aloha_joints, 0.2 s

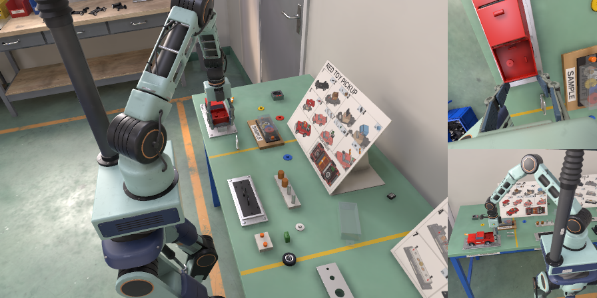R joints -44 47 20 99 -24 39 -13, 296 440 52, 1 0 -100, 100 1 1, 69. Torso joints 384. Base. Camera 148 -687 835, 10 77 -63, 98 -20 -9
[-0.770, 0.814, 0.352, 1.720, -0.420, 0.683, -0.234, 0.50, 0.384, 0.000, 0.000, 0.000]

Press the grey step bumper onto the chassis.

[-0.778, 0.841, 0.342, 1.707, -0.427, 0.674, -0.230, 0.43, 0.384, 0.000, 0.000, 0.000]
